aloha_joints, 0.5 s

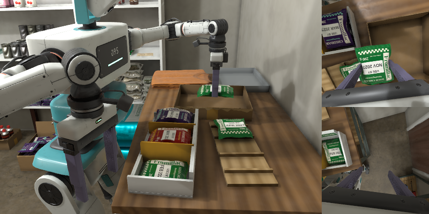R joints 119 94 -100 137 -77 104 53, 270 -360 168, 0 0 -100, -14 -99 0, 97. L joints 91 67 -82 108 92 -98 48, 427 344 142, 0 1 -100, -13 99 1, 98. Torso joints 349. Base. Camera 567 -785 560, -30 87 -40, 95 31 -3
[1.585, 1.176, -1.435, 1.880, 1.613, -1.711, 0.841, 0.76, 2.078, 1.640, -1.750, 2.396, -1.350, 1.813, 0.929, 0.76, 0.349, 0.000, 0.000, 0.000]

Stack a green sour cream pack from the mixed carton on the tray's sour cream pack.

[1.594, 0.852, -1.446, 2.036, 1.651, -1.687, 1.334, 0.74, 2.077, 1.641, -1.750, 2.396, -1.351, 1.812, 0.928, 0.76, 0.350, 0.000, 0.000, 0.000]
